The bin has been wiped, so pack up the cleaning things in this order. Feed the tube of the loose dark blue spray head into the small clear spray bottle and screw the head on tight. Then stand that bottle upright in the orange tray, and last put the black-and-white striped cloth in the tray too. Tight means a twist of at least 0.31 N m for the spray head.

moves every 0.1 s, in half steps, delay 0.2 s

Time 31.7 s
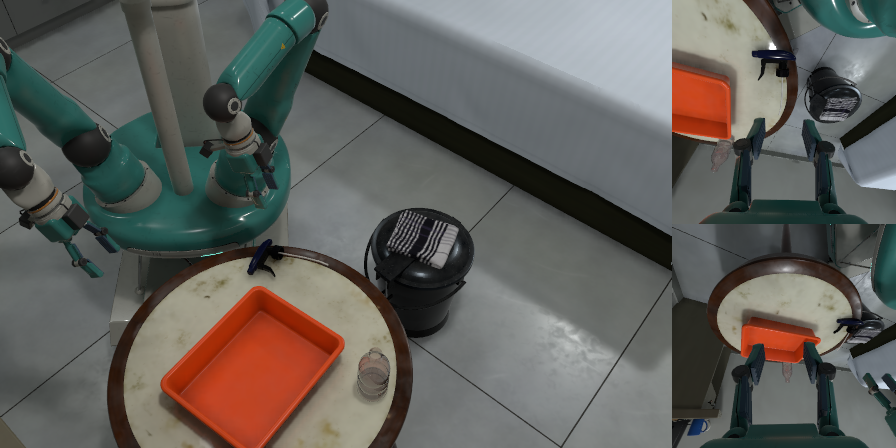C549 R390739432545588487527500596050e333678505 L462747481528596492536498593048e483680547

Re502540501 L500538500e500540500
Re502540501 L500536500e500540500
Re503540499 L500536500e500540500
Re503540499 L499534502e500540500
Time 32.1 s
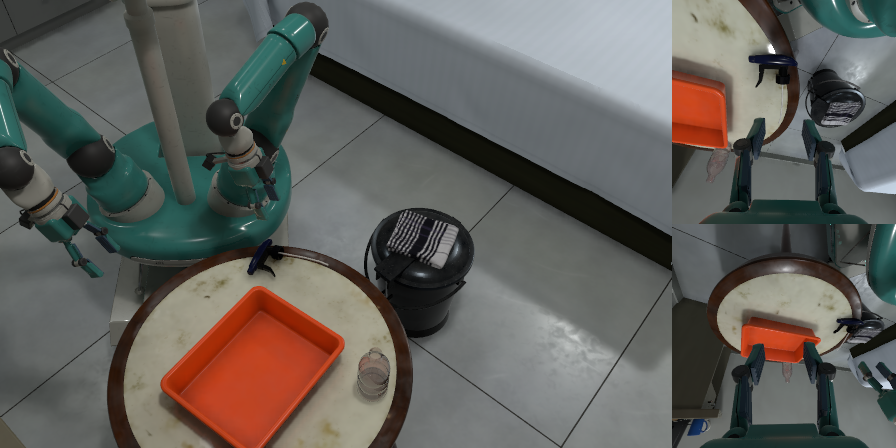C549 R390739432545588487527500596050e334687505 L462756481528596492536498593048e483688547

Re504540498 L499530502e500540500
Re505540496 L500528500e502540501
Re505536496 L500528500e500534500
Re505530496 L500526500e500528500
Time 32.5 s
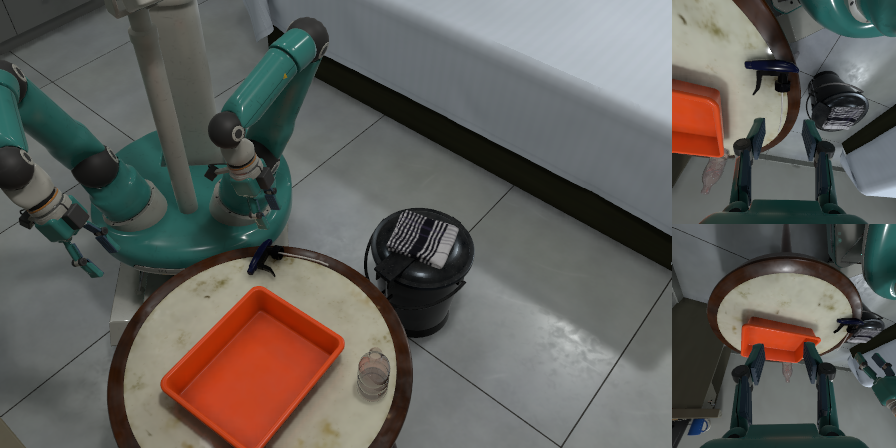C549 R390739432545588487527500596050e335696505 L462764481528596492536498593048e483697547

R502500501e504524498 L500522500e500524500
Re502522497 L500520500e500522500
Re502520497 L502518501e500520500
Re502518497 L502516501e500518500
